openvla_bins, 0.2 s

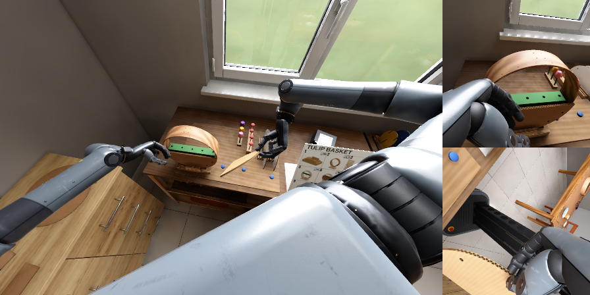R 152 13 574, -83 52 19, 52 85 -5, 1, tips 17 38 123, 24 56 124, 6 56 123, -13 42 57. L -243 49 638, 64 55 53, -7 73 -68, 20, tips 17 -28 124, 25 -65 124, 6 -65 125, -13 -40 67. Base. Head -25 56. Camera 816, 0 -56 -83

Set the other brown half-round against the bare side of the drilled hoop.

95 150 130 107 110 159 0 128 128 128 128 128 128 128 128 128 128 128 128 120 128 112 134 140 120 53 128 128 128 128 128 128 128 128 128 128 128 128 128 128 128 128 128
